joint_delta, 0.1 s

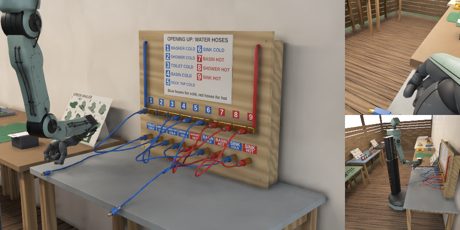R joints -52 5 81 44 -102 -63, 154 337 43, -40 -31 -86, -62 79 0, 20, tips 22 29 128, 23 83 130, 8 53 90, -13 49 80. Torso joints 781. Base. Camera 158 -1727 683, 27 94 -20, 96 -28 -1

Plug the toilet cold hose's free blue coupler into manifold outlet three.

R497467513497528491499t500499500m500500500r500500500 B500500500
